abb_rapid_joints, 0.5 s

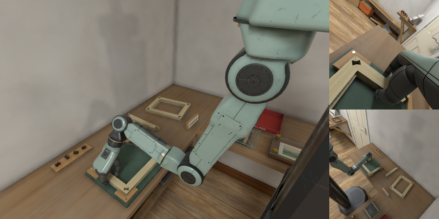R joints -13 10 99 36 -101 -77, 488 211 31, 5 -2 -100, -14 99 -3, 23, tips 20 25 149, 20 79 149, 9 54 75, -13 51 67. Torso joints 728. Base. Camera -26 414 720, 57 -62 -54, -73 -68 1
MoveAbsJ [-12.7,10.3,98.8,35.8,-101.0,-76.8], vmax, fine, tool0;
g_MoveTo 22.5;
Set_thumb [19.7,24.8,149.2];
Set_index [20.4,79.1,149.3];
Set_middle [8.5,53.8,75.3];
Set_ring [-13.5,51.3,66.9];
Set_torso [727.9];
Set_base [0.0,0.0,0.0];

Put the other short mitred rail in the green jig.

MoveAbsJ [-12.8,10.5,99.9,35.7,-102.1,-75.9], vmax, fine, tool0;
g_MoveTo 39.3;
Set_thumb [19.6,16.9,148.5];
Set_index [19.1,98.6,149.8];
Set_middle [8.0,53.7,83.2];
Set_ring [-13.5,49.7,73.4];
Set_base [-0.1,0.0,0.0];
